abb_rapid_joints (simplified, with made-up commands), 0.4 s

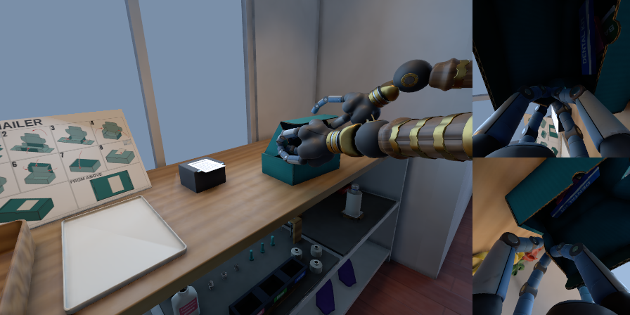R joints -26 -26 13 117 -8 -39 10, 573 -211 144, 81 4 -59, 58 16 80, 102, tips 0 -35 179, 9 1 175, 0 87 178, -9 0 176. L joints 1 -18 -31 92 -97 -30 140, 581 8 124, 97 0 -22, -16 -71 -68, 2, tips 0 11 178, 11 0 178, -1 -11 178, -12 -1 178. Torso joints 628. Base. Camera 86 498 305, 81 -50 -30, -54 -84 -6
T_ROB_R: MoveAbsJ [-25.6,-25.7,13.3,117.2,-8.2,-39.5,9.9], v10, fine, tool0;
T_ROB_R: g_MoveTo 101.8;
T_ROB_R: Set_thumb [0.0,-34.8,178.6];
T_ROB_R: Set_index [8.8,0.8,175.1];
T_ROB_R: Set_middle [-0.2,86.6,178.5];
T_ROB_R: Set_ring [-9.4,-0.1,175.8];
T_ROB_L: MoveAbsJ [1.0,-18.3,-31.1,92.4,-96.6,-30.0,139.8], v10, fine, tool0;
T_ROB_L: g_MoveTo 2.2;
T_ROB_L: Set_thumb [0.0,10.8,177.6];
T_ROB_L: Set_index [11.1,0.4,178.1];
T_ROB_L: Set_middle [-0.8,-11.0,177.9];
T_ROB_L: Set_ring [-11.8,-0.8,177.9];
Set_torso [628.4];
Set_base [0.0,0.0,0.0];

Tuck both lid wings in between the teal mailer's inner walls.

T_ROB_R: MoveAbsJ [-25.7,-25.7,13.4,117.2,-8.1,-39.5,9.8], v10, fine, tool0;
T_ROB_R: g_MoveTo 111.8;
T_ROB_R: Set_thumb [0.0,-45.6,178.6];
T_ROB_R: Set_index [13.9,0.8,175.2];
T_ROB_R: Set_middle [-0.1,86.9,178.5];
T_ROB_R: Set_ring [-14.4,-0.1,175.8];
T_ROB_L: MoveAbsJ [1.0,-18.3,-31.1,92.4,-96.5,-30.1,139.7], v10, fine, tool0;
T_ROB_L: g_MoveTo 0.0;
T_ROB_L: Set_thumb [-1.0,-6.2,166.6];
T_ROB_L: Set_index [-14.9,-3.5,160.1];
T_ROB_L: Set_middle [2.1,15.0,159.9];
T_ROB_L: Set_ring [15.2,3.2,159.0];
